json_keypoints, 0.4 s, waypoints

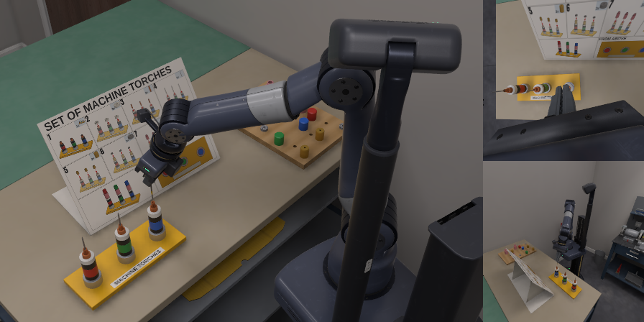R 410 336 207, 38 19 -91, 45 -89 0, 2. Base. Camera -514 693 1147, 62 -40 -67, -54 -84 0
{"arm": {"points": [364.6, 313.3, 316.0, 404.8, 346.1, 207.2, 414.7, 326.4, 207.2]}, "base": [0.0, 0.0, 0.000]}

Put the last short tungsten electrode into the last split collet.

{"arm": {"points": [366.4, 312.3, 310.0, 407.1, 344.2, 201.2, 416.1, 326.3, 201.2]}, "base": [0.0, -0.1, 0.000]}
